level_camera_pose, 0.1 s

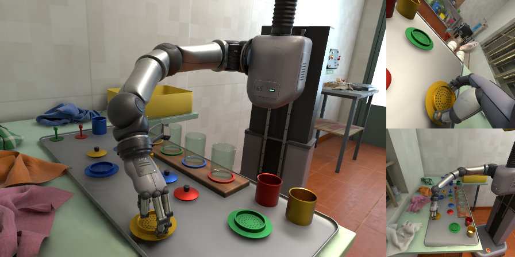R -55 298 397, 0 100 0, 54 0 -84, 53, tips 13 7 105, 20 73 105, 5 73 105, -8 34 53. Base. Camera 327, 2 30 95, 100 -6 0
R486574349500600500554500416053t500500500i500500500m500500500r500500500 B500500500

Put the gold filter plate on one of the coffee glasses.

R485568355501600500556500417038t501514499i500491500m500491499r500500498
